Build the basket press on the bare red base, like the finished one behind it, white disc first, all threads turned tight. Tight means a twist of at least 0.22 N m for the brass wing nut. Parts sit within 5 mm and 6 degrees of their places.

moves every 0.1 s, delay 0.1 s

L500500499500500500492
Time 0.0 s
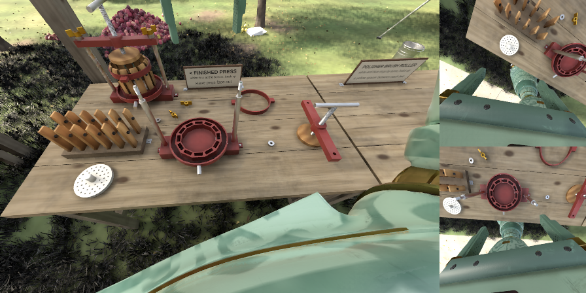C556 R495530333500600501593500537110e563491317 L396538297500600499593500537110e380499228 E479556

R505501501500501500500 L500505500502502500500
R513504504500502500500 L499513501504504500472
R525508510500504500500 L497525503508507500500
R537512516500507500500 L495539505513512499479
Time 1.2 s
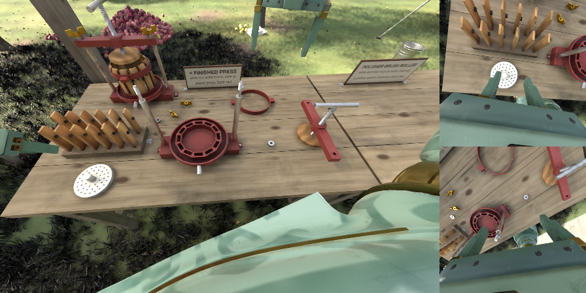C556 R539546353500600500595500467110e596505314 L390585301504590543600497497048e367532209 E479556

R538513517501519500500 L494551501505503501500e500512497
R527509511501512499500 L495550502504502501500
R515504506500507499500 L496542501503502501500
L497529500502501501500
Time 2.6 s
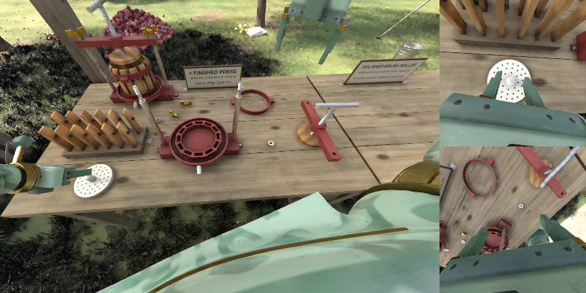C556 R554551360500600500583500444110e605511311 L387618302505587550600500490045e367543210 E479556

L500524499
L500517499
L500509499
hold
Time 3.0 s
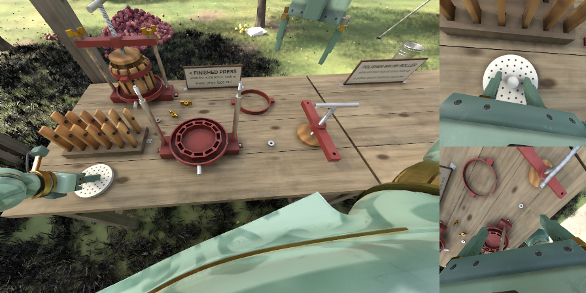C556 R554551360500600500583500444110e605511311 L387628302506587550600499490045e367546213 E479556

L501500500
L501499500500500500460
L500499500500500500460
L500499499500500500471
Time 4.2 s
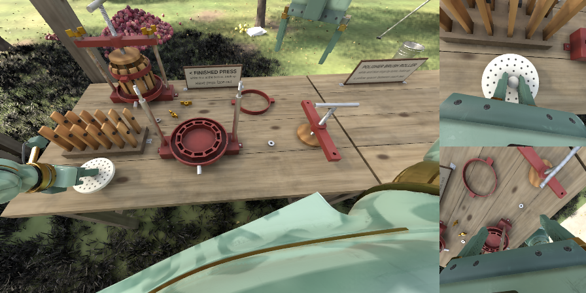C556 R554551360500600500583500444110e605511311 L397616303505587550600500491021e367543213 E479556

L553483507
L553485507
L553486506
L553487507e514496546
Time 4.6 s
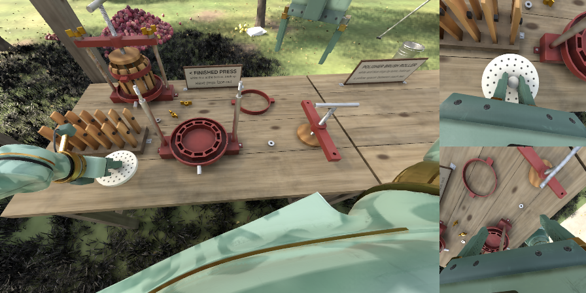C556 R554551360500600500583500444110e605511311 L420609306505587550600499491021e369543226 E479556

L553487509500501500500
L553487510
L552487513
L550487516
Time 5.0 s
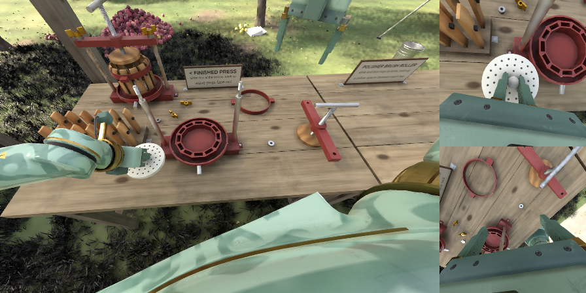C556 R554551360500600500583500444110e605511311 L444604311505587550599500490021e377541247 E479556

L548486521
L545487527
L542489532
L539493535
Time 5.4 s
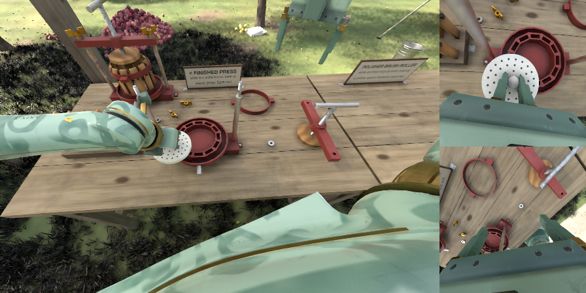C556 R554551360500600500583500444110e605511311 L465598322506587549599499490021e393538268 E479556

L536503537
L531512535
L519517523
L507518511e512510505
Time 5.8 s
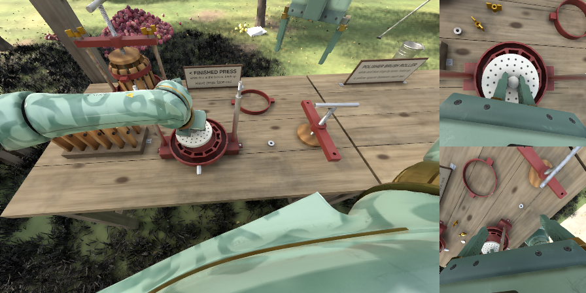C556 R554552360500600500583500444110e605511310 L480601337506587549599499490021e410540279 E479556

L500511503e503504501
Le500502500
hold
hold
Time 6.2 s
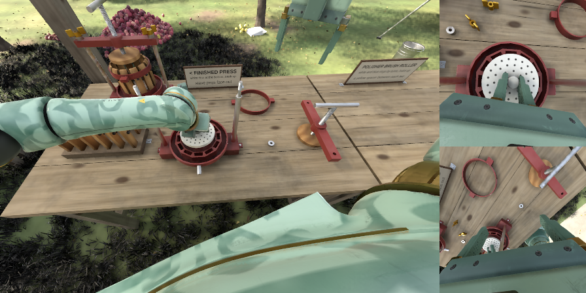C556 R554551360500600500583500444110e605511310 L480605339506587550599499490021e413543281 E479556

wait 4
L500498499
hold
hold
hold
L500501499
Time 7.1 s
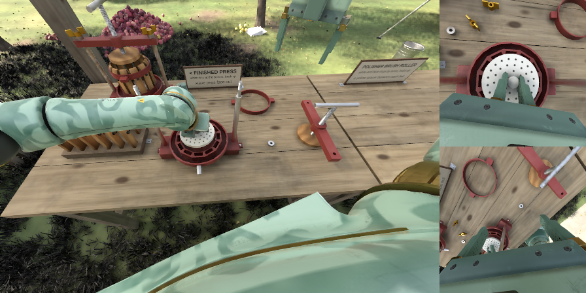C556 R554551360500600500583500444110e605511310 L480605339506587550599499490021e413543281 E479556

L500503499
L500504499
L500504500
L501505500
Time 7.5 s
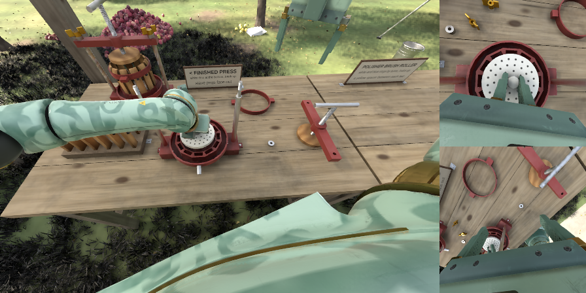C556 R554551360500600500583500444110e605511310 L480607338506587550599499490021e413544281 E479556

L501505499
L500504499
L500504499
L500504499
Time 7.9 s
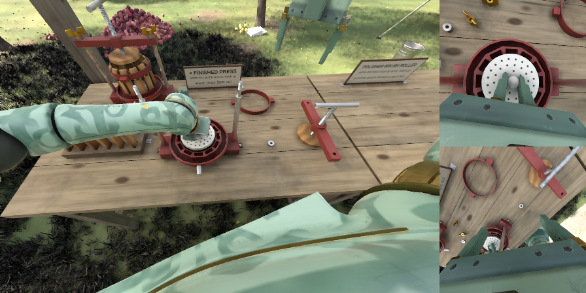C556 R554551360500600500583500444110e605511310 L480609339506587550599499490021e414546281 E479556

L501504499
L501504500
L500504500
L500504499
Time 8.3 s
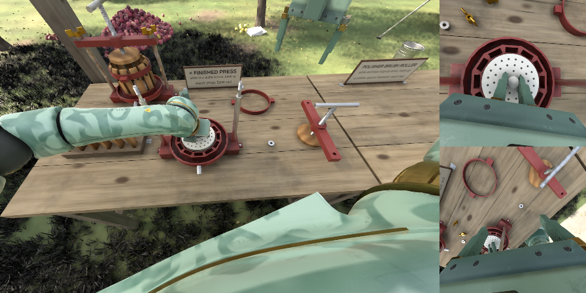C556 R554551360500600500583500444110e605511310 L481612339506587550599499490021e414547281 E479556

L499505499
L500505499
L500504499
L500504500
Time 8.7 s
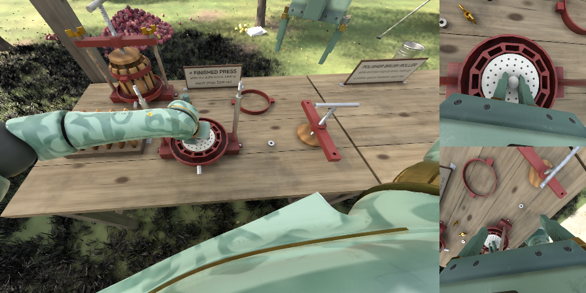C556 R554551360500600500583500444110e605511310 L481614338506587550599499490021e414549280 E479556

L500504500
L500504499
L500503499
L500501499
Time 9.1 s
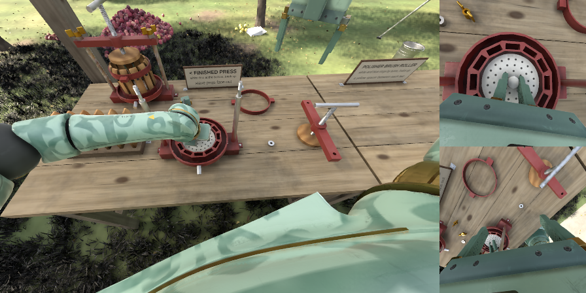C556 R554551360500600500583500444110e605511310 L481616339506587550599499490021e414550280 E479556

L500500499500499501500
hold
hold
L500501500500500500515
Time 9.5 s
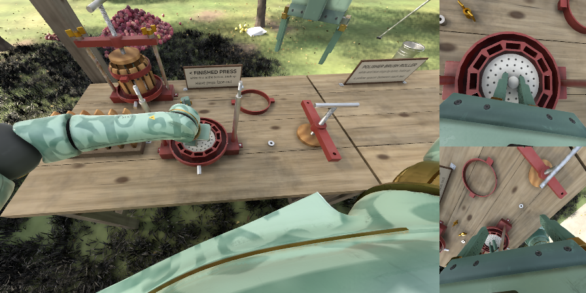C556 R554551360500600500583500444110e605511311 L481616339505587550600499491021e415550281 E479556

hold
hold
hold
L500495499
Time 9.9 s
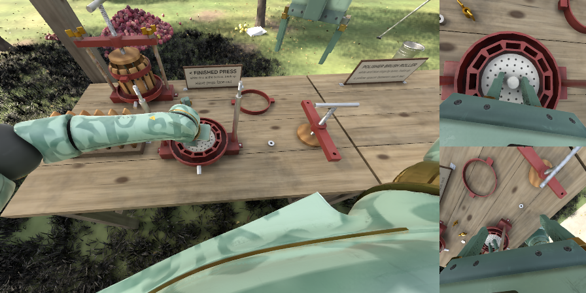C556 R554551360500600500583500444110e605511310 L481617339505587550600499491036e415551280 E479556

L500487499
L500476499499500501500
L500463499496500501500
L500462497487500502500
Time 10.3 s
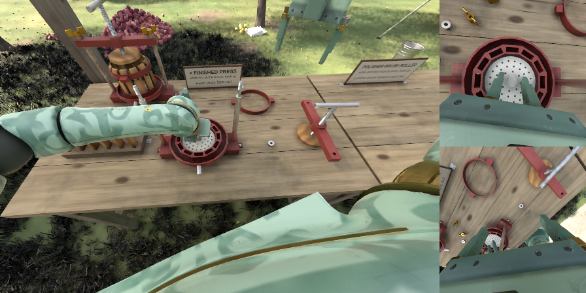C556 R554551360500600500583500444110e605511310 L480611338505587549600500491036e414547281 E479556

L499478493471500504500
L500490491465500504500
L501493492472500502500
L501496494483500501500
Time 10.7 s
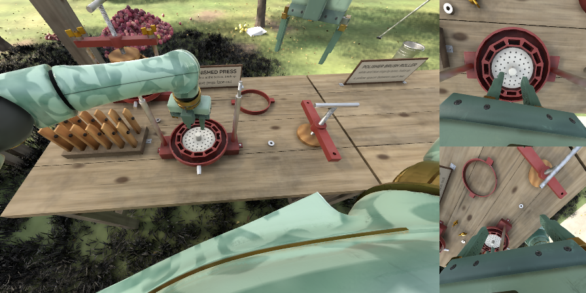C556 R554551360500600500583500444110e605511310 L480600336500599511600501490036e422536284 E479556

L500498497493500500500
hold
hold
hold
hold
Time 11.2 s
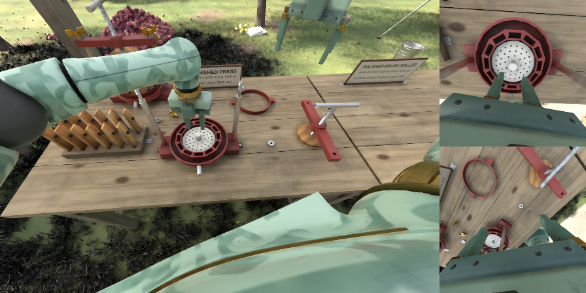C556 R554551360500600500583500444110e605511311 L480599335500600500600500490036e428536286 E479556

R500499499 L500499499
R500494499e500497500 L500494499e502494499
R500485499e500490499 L500485499500500501500e504487497
R501480498501500500500e499484498 L501479499e505484495
R501480499e499482498 L501481499e504485495
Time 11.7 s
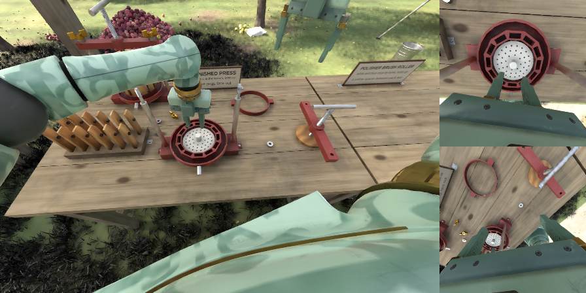C556 R553550361500600500583500444110e604513312 L480599336499600500600501490036e428536286 E479556

R500487500500500500500e498486500 L500487500e503490496
R499495501e498495501 L499495500e502498498
hold
hold
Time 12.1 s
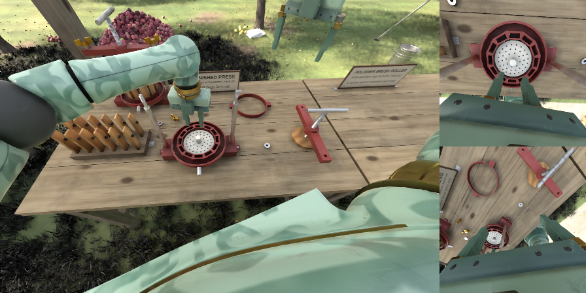C556 R553551363500600500583500444110e603512313 L479600338499600500600501490036e429538287 E479556

R500499499500500500500 L500499500
hold
hold
B502501498
B505502494
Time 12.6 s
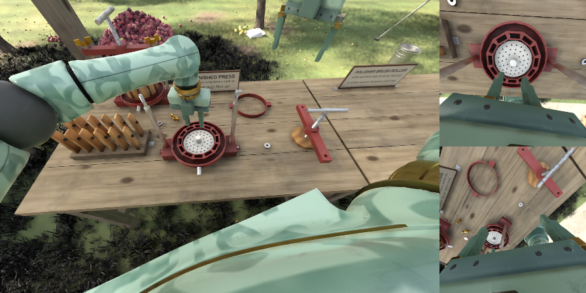C556 R553551363500600500583500444110e603513313 L479600338499600500600501490036e429538287 E479556

B508503490
B511504487
B515505484
B518506481
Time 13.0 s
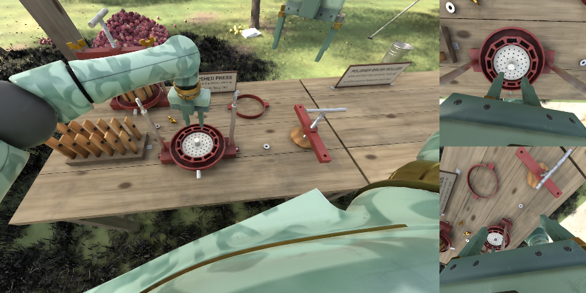C556 R553551363500600500583500444110e603513313 L479600338499600500600501490036e429538286 E479556

B520506478
B521507475
B522508474
B524508473
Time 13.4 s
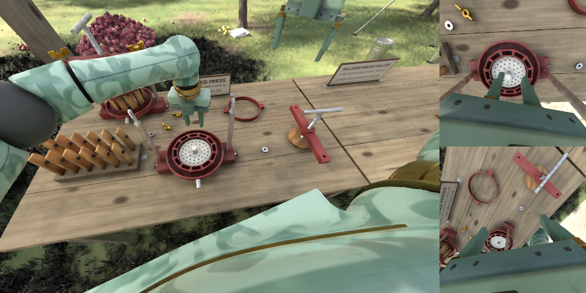C556 R553551363500600500583500444110e603513313 L479600338499600500600501490036e429538285 E479556

B525508472
B525508472
B524508473
B523508474
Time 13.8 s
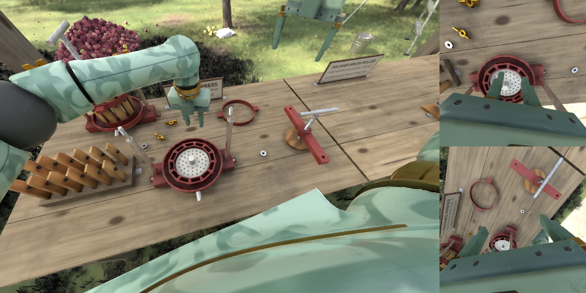C556 R553552363500600500583500444110e603513313 L479600338499600500600501490036e429538285 E479556

B521507476
B520507478
B517506481
B514505483
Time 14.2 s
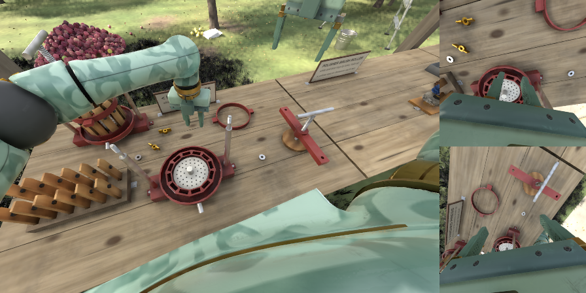C556 R553551363500600500583500444110e603513313 L479600338499600500600501490036e429538285 E479556

B512504487
B509503490
B505502494
hold
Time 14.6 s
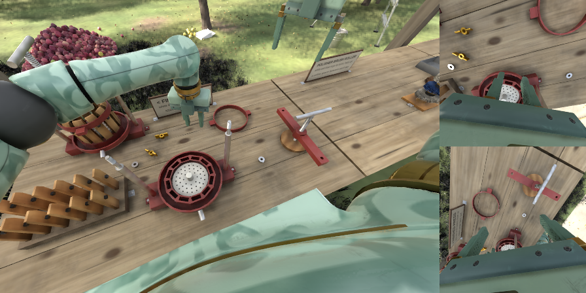C556 R553551363500600500583500444110e603513313 L479600338499600500600501490036e429538287 E479556

hold
hold
hold
hold
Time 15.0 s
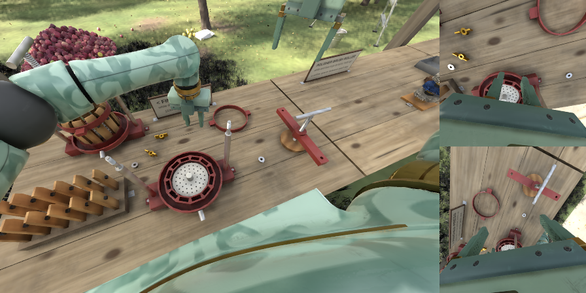C556 R553551363500600500583500444110e603513313 L479600338499600500600501490036e429538287 E479556

E510499
E535497
E567495
E591493
